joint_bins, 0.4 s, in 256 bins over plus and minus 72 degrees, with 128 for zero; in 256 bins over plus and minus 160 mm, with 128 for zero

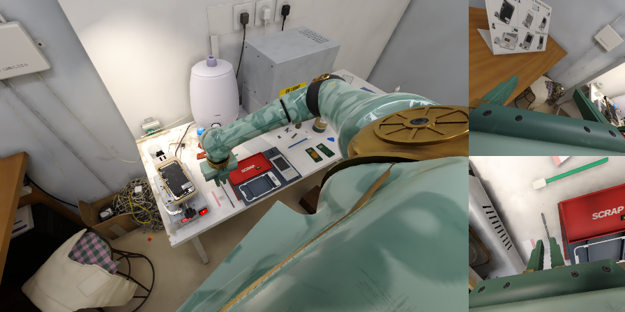R joints 61 54 -93 100 83 -76 -86, 399 -292 43, 1 -1 -100, -33 -94 1, 13. L joints -7 116 -82 135 -59 -86 28, 239 457 247, 91 -6 -41, 10 -93 36, 110. Torso joints 376. Base. Head -46 51. Camera 105 -55 656, 43 -45 -78, -72 -69 0

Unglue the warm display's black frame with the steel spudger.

144 124 127 147 140 96 186 30 128 128 128 128 128 128 128 255 128 128 128 128 128 128
